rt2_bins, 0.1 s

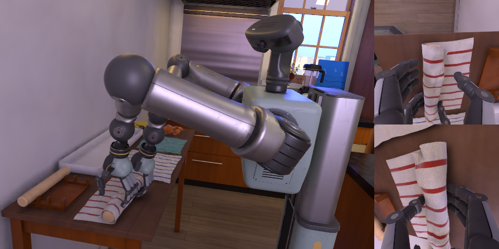R 499 -55 32, 30 -3 -95, -95 10 -30, 41, tips 0 -31 145, 23 28 147, 0 28 146, -23 29 147. L 520 79 68, 10 -1 -100, 99 -11 10, 72, tips 0 45 145, 23 -44 146, 0 -44 147, -23 -44 147. Base. Camera 210 829 545, 12 -96 -27, -99 -14 8

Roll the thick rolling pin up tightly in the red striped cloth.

0 128 128 128 128 128 128 202 128 128 128 128 128 128 128 128 128 128 128 128 128 128 128 128 128 128 109 128 128 128 128 128 128 128 128 128 128 128 128 128 128 128
